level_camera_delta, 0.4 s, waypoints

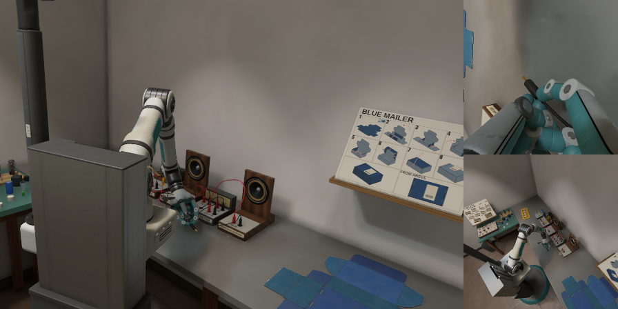R -109 731 1311, 44 69 -57, 5 61 79, 22, tips 0 24 109, 7 -4 143, -16 -18 82, -6 6 142, -15 -5 147. Base. Camera 787, 3 30 95, 100 -9 0

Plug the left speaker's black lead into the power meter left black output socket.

R501460509522528538497t500505491i490506492m503502511r509493492l501500500 B500500500
